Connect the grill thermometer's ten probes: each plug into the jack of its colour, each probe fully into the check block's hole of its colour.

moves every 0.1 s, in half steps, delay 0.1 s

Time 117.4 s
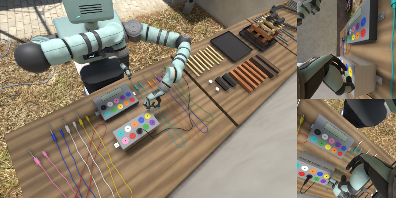C562 R496635346545540420505588547011t514523591i515556592m505537563e421589328 L528662323510583445596506527010t513477590i514444592m505464560e568632419

L554520587556486525500
L553520585557486524500t501500500
L555522584556486522500
L556524586556486522500
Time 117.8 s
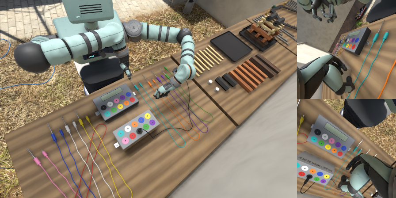C562 R496635346545540420505588547011t514523591i515556592m505537563e421589328 L540667344497599483591509540010t514477590i514444592m505464562e570629429

L555524588557486524500
L557526592557486524500
L558530596555486523500
L558532596550486520500
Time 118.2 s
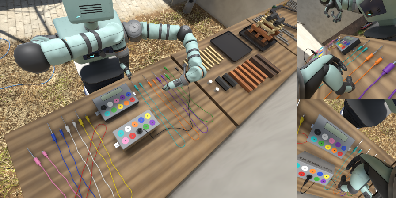C562 R496635346545540420505588547011t514523591i515556592m505537563e421589328 L553674365479595524585505553010t515477590i514444592m505464562e570628435

L553532592543488517500
L538528573529494511500
L522520550516498506500
L509510528
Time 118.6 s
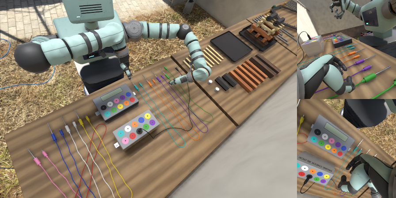C562 R496635346545540420505588547011t514523591i515556592m505537563e421589328 L563680383467583545580499560010t515477590i514444592m505464562e570629440

L501502509503500501500
hold
hold
hold
hold
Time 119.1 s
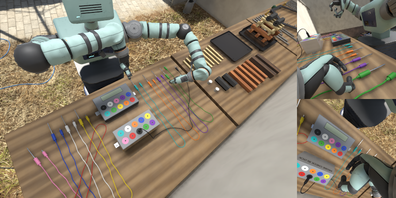C562 R496635346545540420505588547011t514523591i515556592m505537563e421589328 L564681385466581547580499560010t515477590i514444592m505464562e570630441

L487512516497502499500
L477528530494502499500
L476530536
L476524533
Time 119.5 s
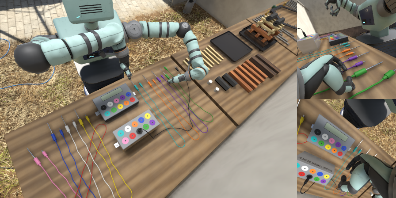C562 R496635346545540420505588547011t514523591i515556592m505537563e421589328 L561686389467583545581500559010t515477590i514444592m505464562e570629445

L480516523
L487510516
L491504508
hold
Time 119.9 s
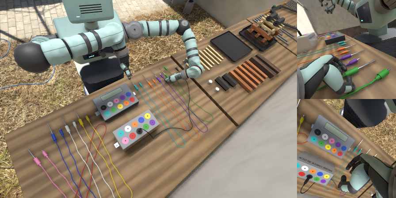C562 R496635346545540420505588547011t514523591i515556592m505537563e421589327 L558689393467583545580500559010t515477590i515445591m505464562e569628449

Lt500500501
hold
Lt500498501i500502501
Lt500496501i500504501
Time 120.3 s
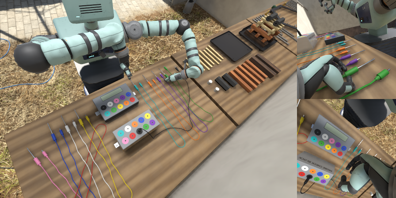C562 R496635346545540420505588547011t514523591i515556592m505537563e421589327 L558689394467583545581500559010t515476590i515445591m505464562e569628450

hold
Lt499496500i500505500
Li500505500
Lt499502500i501505500
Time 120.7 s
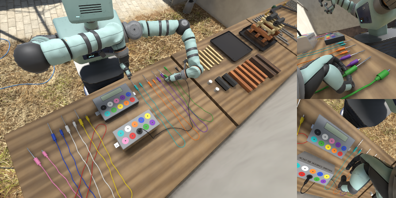C562 R496635346545540420505588547011t514523591i515556592m505537563e421589328 L558689394467583545581500559005t515473591i515449592m505464562e569628450

Lt500496497i501506497m500500499
Lt501488493i503512493m500500498
L500498500499500498500t502481490i504516489m500500497
L500474490
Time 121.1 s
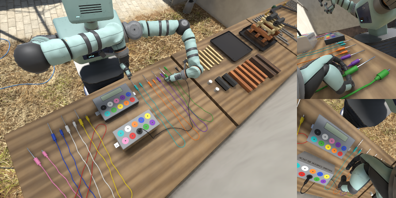C562 R496635346545540420505588547011t514523591i515556592m505537563e421589328 L558690394467583545581500559002t515472589i520452591m505464561e569628450

L498448472493502497500t502485493i498513492m500500497
L491436443483504492500t502490496i501510495
L483432417471508489500t501494498i501507497m500500497e504492463
L476432405463510484500t502492497i501508496e505492458
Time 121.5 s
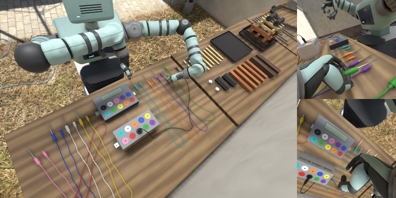C562 R496635346545540420505588547011t514523591i515556592m505537563e421589327 L557679384472588538582502557002t514472590i517451591m505464557e569627448

L473434403457512483500t502490495i500510494m500500497e502494457
L470438399452514482500t502488494i502512493
L468436399448514480500t502486493i502513492m500500498
L464440401447514478500t502485492i503515491m500499498
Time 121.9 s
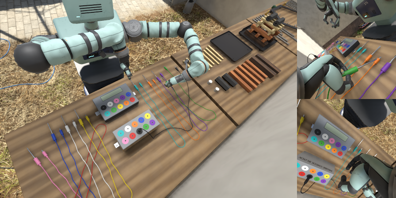C562 R496635346545540420505588547011t514523591i515556592m505537563e421589328 L552666361486599508588508547002t514472590i515451591m505464554e570625439

L464442401445514477500t503483491i504516490
L463444399444514478500
L461444400442514479500
L459446400444514478500
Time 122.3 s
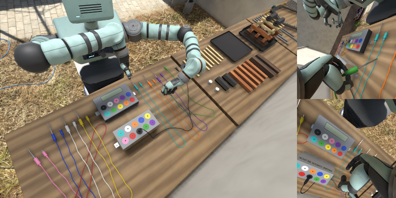C562 R496635346545540420505588547011t514523591i515556592m505537563e421589328 L545654337501595468594510533002t514471590i515452591m505463553e569625429

L454448401445514477500
L453450402447514478500
L450452401450514480500
L445456402453512481500
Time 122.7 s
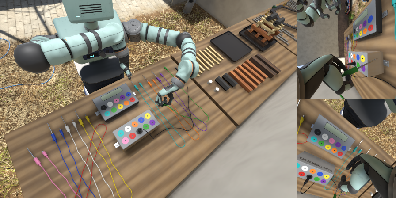C562 R496635346545540420505588547011t514523591i515556592m505537563e421589328 L536642314510574433598504519002t514471590i515452591m505463553e567627417

L440464408459510482500
L438484438471508489500
L444502471481504494500
L460510491
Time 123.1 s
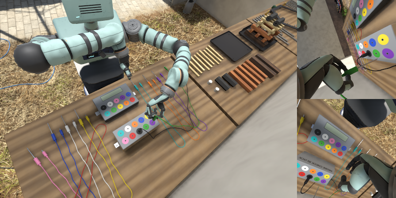C562 R496635346545540420505588547011t514523591i515556592m505537563e421589328 L523636297511554416599498511002t514471590i515452591m505463553e562629402

L474512498494500499500t502487493i503512492
L486512500t502492496i502508495m500499499
L494510502t501493497i501507496
L497506502
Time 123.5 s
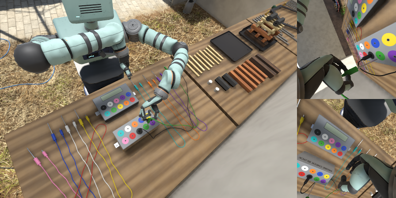C562 R496635346545540420505588547011t514523591i515556592m505537563e421589328 L519639296511550414599498511003t514472590i516451591m505462552e561631401

L497502502
L495500503
L497500502
hold
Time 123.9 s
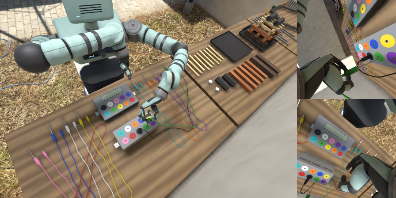C562 R496635346545540420505588547011t514523591i515556592m505537563e421589328 L519640296511550414599498511003t514472590i515451591m505462552e561631401

hold
hold
hold
L495496503
L494498502
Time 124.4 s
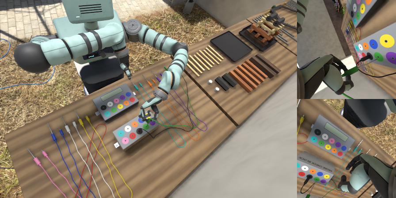C562 R496635346545540420505588547011t514523591i515556592m505537563e421589328 L519640296511550414599498511003t514472590i515451591m505462552e562632401

L494500502
L494502502
L497504502
L497506502
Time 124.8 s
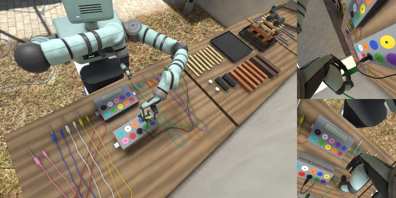C562 R496635346545540420505588547011t514523591i515556592m505537563e421589328 L518641296511550414599498511003t514472590i515451591m505462552e562632401

L497508502
L497508502
L498504501
hold
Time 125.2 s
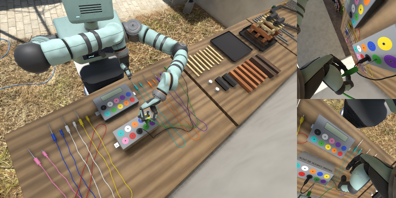C562 R496635346545540420505588547011t514523591i515556592m505537563e421589328 L518643296511550414599498511003t514472590i515451591m505462552e562633401

hold
L496498501t502491496i502509495m500500501
L499508498t502490495i502510494
L503516498t502489495
